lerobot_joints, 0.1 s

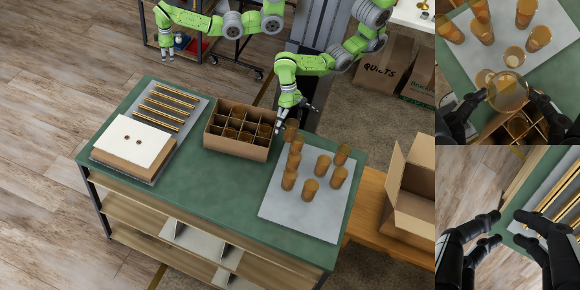R joints 66 -4 68 44 128 137 26, 268 -616 147, 0 0 -100, 81 59 0, 15, tips 19 -15 146, 18 15 147, -18 15 146, -18 -15 147. L joints -33 -21 87 50 32 -150 -130, 474 73 232, 23 38 -89, 85 -53 -1, 126, tips 18 98 131, 18 -104 128, -18 -33 148, -18 34 149. Torso joints 775. Base. Camera 1588 208 1482, -56 -23 -79, -42 91 3
{"right_j1.pos": 65.9, "right_j2.pos": -3.8, "right_j3.pos": 67.7, "right_j4.pos": 43.7, "right_j5.pos": 127.9, "right_j6.pos": 137.5, "right_j7.pos": 25.9, "right_grip.pos": 12, "right_thumb_x.pos": 18.7, "right_thumb_y.pos": -15.4, "right_thumb_z.pos": 146.4, "right_index_x.pos": 18.4, "right_index_y.pos": 15.4, "right_index_z.pos": 146.8, "right_middle_x.pos": -18.4, "right_middle_y.pos": 15.2, "right_middle_z.pos": 146.2, "right_ring_x.pos": -18.4, "right_ring_y.pos": -15.2, "right_ring_z.pos": 146.7, "left_j1.pos": -33.2, "left_j2.pos": -21.2, "left_j3.pos": 87.0, "left_j4.pos": 49.9, "left_j5.pos": 32.4, "left_j6.pos": -149.7, "left_j7.pos": -129.8, "left_grip.pos": 100, "left_thumb_x.pos": 18.4, "left_thumb_y.pos": 98.2, "left_thumb_z.pos": 130.9, "left_index_x.pos": 18.4, "left_index_y.pos": -103.6, "left_index_z.pos": 128.0, "left_middle_x.pos": -18.4, "left_middle_y.pos": -33.4, "left_middle_z.pos": 148.2, "left_ring_x.pos": -18.4, "left_ring_y.pos": 34.3, "left_ring_z.pos": 148.5, "t1.pos": 775.3, "forward.pos": 0.0, "left.pos": 0.0, "turn_left.pos": 0.0}

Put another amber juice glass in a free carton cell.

{"right_j1.pos": 66.0, "right_j2.pos": -3.8, "right_j3.pos": 67.7, "right_j4.pos": 43.6, "right_j5.pos": 128.0, "right_j6.pos": 137.5, "right_j7.pos": 25.8, "right_grip.pos": 12, "right_thumb_x.pos": 18.7, "right_thumb_y.pos": -15.5, "right_thumb_z.pos": 146.4, "right_index_x.pos": 18.4, "right_index_y.pos": 15.8, "right_index_z.pos": 146.8, "right_middle_x.pos": -18.4, "right_middle_y.pos": 16.0, "right_middle_z.pos": 146.2, "right_ring_x.pos": -18.4, "right_ring_y.pos": -15.3, "right_ring_z.pos": 146.7, "left_j1.pos": -37.4, "left_j2.pos": -10.3, "left_j3.pos": 80.7, "left_j4.pos": 43.1, "left_j5.pos": 30.4, "left_j6.pos": -146.3, "left_j7.pos": -129.4, "left_grip.pos": 100, "left_thumb_x.pos": 18.4, "left_thumb_y.pos": 98.5, "left_thumb_z.pos": 130.4, "left_index_x.pos": 18.4, "left_index_y.pos": -103.6, "left_index_z.pos": 128.1, "left_middle_x.pos": -18.4, "left_middle_y.pos": -18.0, "left_middle_z.pos": 145.4, "left_ring_x.pos": -18.4, "left_ring_y.pos": 18.6, "left_ring_z.pos": 145.9, "t1.pos": 775.3, "forward.pos": -0.2, "left.pos": 0.0, "turn_left.pos": 0.0}
